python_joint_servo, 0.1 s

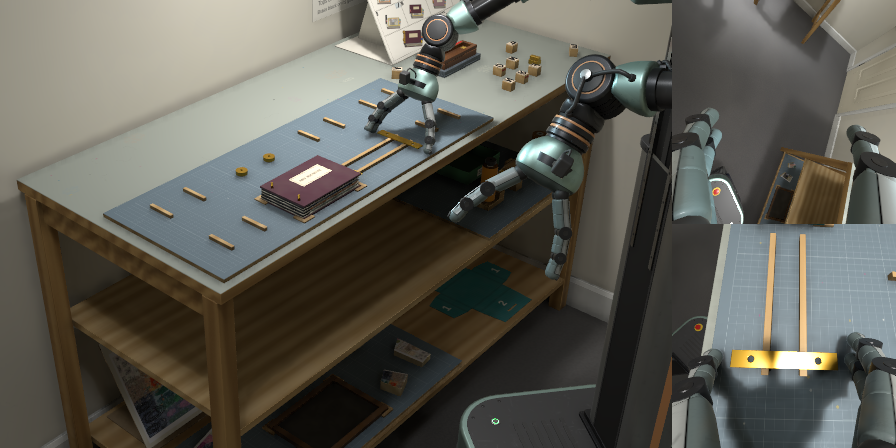R joints -25 37 81 78 -40 12, 333 -395 27, 42 35 -84, 69 -72 5, 126, tips 0 -74 145, 12 72 146, -12 72 147. L joints -40 70 138 7 -70 -143, 379 409 282, 55 31 -77, 80 -44 40, 126, tips 0 75 145, 12 -74 147, -12 -74 147. Torso joints 930. Base. Camera 798 1475 1008, -15 -83 -53, -99 17 1
right.servo_j([-0.444, 0.638, 1.405, 1.365, -0.692, 0.211])
right.gripper.move(0.126)
right.move_thumb(0.000, -0.074, 0.145)
right.move_index(0.012, 0.072, 0.146)
right.move_middle(-0.012, 0.072, 0.147)
left.servo_j([-0.698, 1.226, 2.413, 0.125, -1.226, -2.503])
left.gripper.move(0.126)
left.move_thumb(0.000, 0.075, 0.145)
left.move_index(0.012, -0.074, 0.147)
left.move_middle(-0.012, -0.074, 0.147)
torso.move(0.930)
base.move(0.000, 0.000, 0.000)

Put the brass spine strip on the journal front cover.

right.servo_j([-0.444, 0.637, 1.404, 1.364, -0.691, 0.210])
right.gripper.move(0.118)
right.move_thumb(0.000, -0.065, 0.145)
right.move_index(0.012, 0.063, 0.147)
right.move_middle(-0.012, 0.064, 0.147)
left.servo_j([-0.697, 1.226, 2.413, 0.125, -1.226, -2.504])
